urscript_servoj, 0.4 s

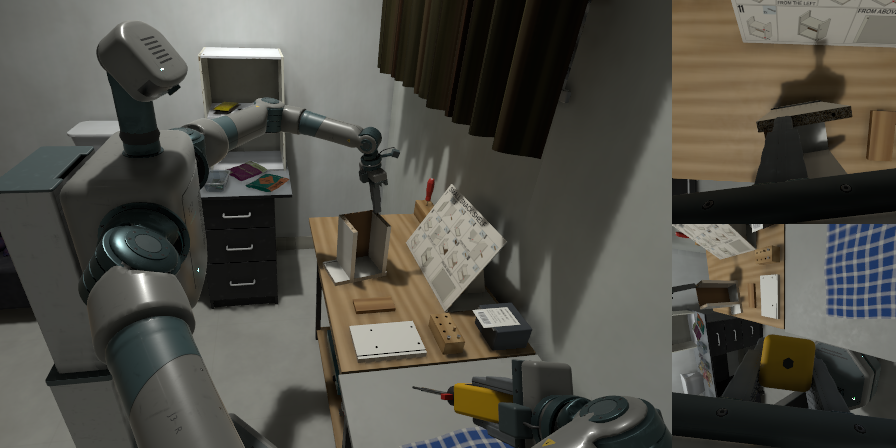R joints 57 65 -35 86 -61 98 -148, 569 -407 394, 0 72 -69, -15 -69 -71, 42. L joints 89 65 -97 91 -98 72 38, 652 501 231, 20 3 -98, 18 -98 0, 0. Torso joints 756. Base. Camera 272 -763 909, 16 85 -50, 99 -16 4
servoj([0.9899, 1.1384, -0.6067, 1.4990, -1.0609, 1.7100, -2.5856]) # right
rq_move(172) # right
servoj([1.5519, 1.1268, -1.6928, 1.5866, -1.7065, 1.2633, 0.6718]) # left
rq_move(255) # left
set_torso([0.756])
set_base([0.000, 0.000, 0.0000])

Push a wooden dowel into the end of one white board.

servoj([0.9905, 1.1388, -0.6063, 1.4985, -1.0597, 1.7107, -2.5851]) # right
rq_move(192) # right
servoj([1.5538, 1.1280, -1.6500, 1.6647, -1.7096, 1.1960, 0.5762]) # left
rq_move(156) # left
set_base([0.000, 0.000, -0.0002])
